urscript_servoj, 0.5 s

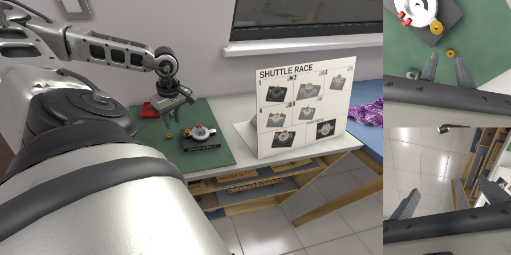R joints 143 37 -101 106 -44 99 -111, 318 -125 372, 0 0 -100, 0 100 0, 110. L joints 51 110 -63 131 -87 74 -59, 249 414 99, 0 0 -100, -99 -12 0, 33. Torso joints 350. Base. Head 55 45. Camera 87 67 446, 41 58 -70, 82 -57 0
servoj([2.4945, 0.6403, -1.7661, 1.8552, -0.7645, 1.7267, -1.9352]) # right
rq_move(0) # right
servoj([0.8916, 1.9282, -1.1007, 2.2940, -1.5176, 1.2961, -1.0368]) # left
rq_move(179) # left
set_torso([0.350])
set_base([0.000, 0.000, 0.0000])
set_head([0.9582, 0.7788])

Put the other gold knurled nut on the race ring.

servoj([0.8661, 1.9501, -1.2421, 2.2736, -1.6038, 1.1608, -0.3257]) # left
set_base([0.000, 0.000, -0.0001])
